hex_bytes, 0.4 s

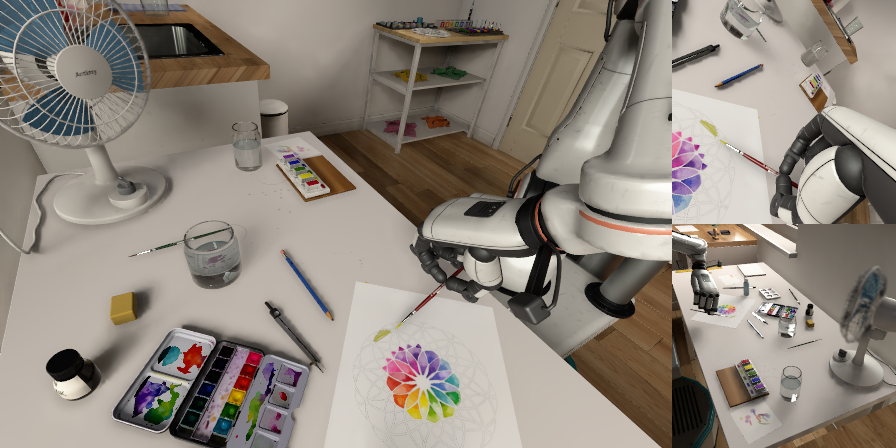R 202 390 345, 18 97 15, -64 0 77, 0, tips 24 56 155, 27 77 156, 9 64 89, -15 61 80, -31 58 73. Base. Camera 436, 4 63 77, 100 -7 0

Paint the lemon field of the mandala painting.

7F78087F5800800800FFF800800800800800800800800800800800800800800800800800800
